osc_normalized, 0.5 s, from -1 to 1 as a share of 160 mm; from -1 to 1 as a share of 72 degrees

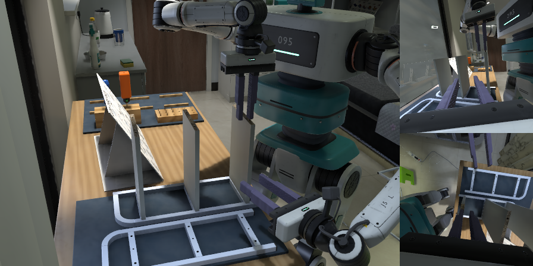R 338 28 296, 0 0 -100, 88 -47 0, 18. L 455 169 197, -17 -99 0, -99 17 1, 45. Base. Camera 1042 621 675, -61 -67 -43, -74 68 0

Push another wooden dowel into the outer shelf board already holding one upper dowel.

[0.046, -0.322, 0.254, 0.000, 0.000, 0.000, 0.71, 0.000, 0.000, 0.000, 0.000, 0.000, 0.000, 0.30, 0.000, 0.000, 0.000]
